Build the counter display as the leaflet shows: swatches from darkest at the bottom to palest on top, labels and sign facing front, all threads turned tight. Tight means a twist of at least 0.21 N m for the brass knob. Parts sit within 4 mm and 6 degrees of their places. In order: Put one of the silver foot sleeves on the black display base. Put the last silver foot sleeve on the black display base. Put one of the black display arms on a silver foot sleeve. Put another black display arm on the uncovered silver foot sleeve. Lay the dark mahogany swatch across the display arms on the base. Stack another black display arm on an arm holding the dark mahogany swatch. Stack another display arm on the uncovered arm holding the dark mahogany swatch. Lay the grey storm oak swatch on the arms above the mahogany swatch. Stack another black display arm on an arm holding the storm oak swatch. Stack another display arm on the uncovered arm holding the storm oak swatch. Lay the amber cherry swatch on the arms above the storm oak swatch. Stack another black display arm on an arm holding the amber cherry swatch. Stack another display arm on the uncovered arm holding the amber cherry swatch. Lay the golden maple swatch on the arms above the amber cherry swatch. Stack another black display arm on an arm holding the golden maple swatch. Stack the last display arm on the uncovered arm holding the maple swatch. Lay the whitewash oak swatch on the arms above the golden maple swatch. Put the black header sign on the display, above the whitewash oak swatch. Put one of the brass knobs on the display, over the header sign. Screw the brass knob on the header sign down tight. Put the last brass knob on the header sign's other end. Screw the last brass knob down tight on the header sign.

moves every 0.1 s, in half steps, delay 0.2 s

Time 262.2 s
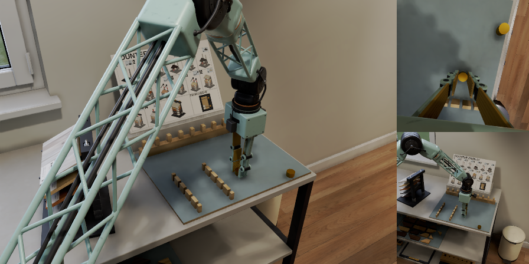C532 R541696504500600500551500414029e498536423

R455436490500480500500
R431432484497472500500
R416430480497468500500
R410436478497464500500
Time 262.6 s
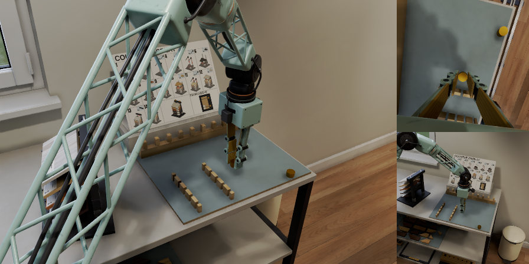C532 R534684502500600501559501420029e494529419

R412438479498462503500
R414444481498462503500
R416448480496462502500
R419452480496462502500
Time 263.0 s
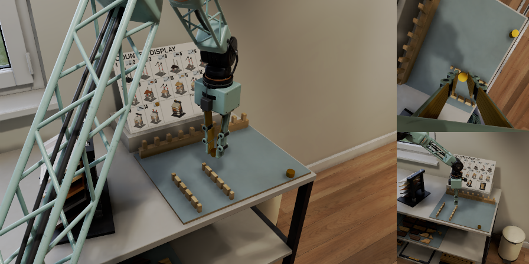C532 R516671499501600501578500438029e481516411

R422454482498460503500
R424454481496460505500
R425454482498462503500
R425456482498462503500
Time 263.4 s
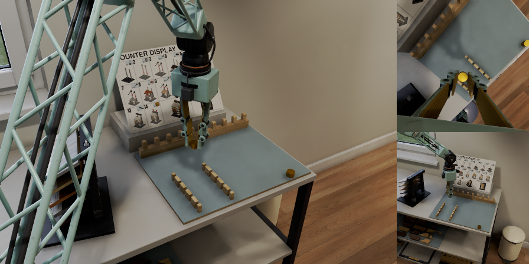C532 R499661495501600501592499462029e470508404

R425456482498462503500
R425454485499462502500
R427454483499460502500
R425456482498460503500
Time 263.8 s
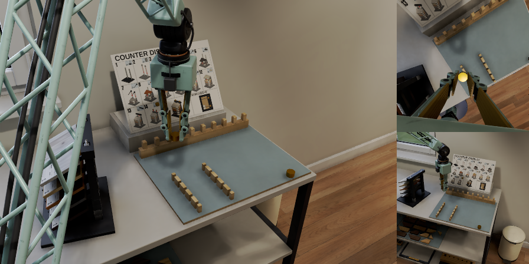C532 R484652491501600501599499488029e461501397

R425456482498462503500
R424454484498462503500
R425454482499462502500
R422454482498462503500
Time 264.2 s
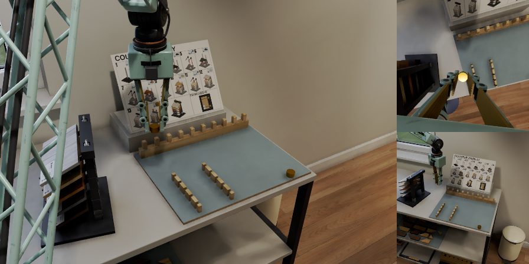C532 R468643488501600501599499517029e453496390

R418452482498462503500
R416450480498462503500
R412450479499462502500
R408450479499462502500
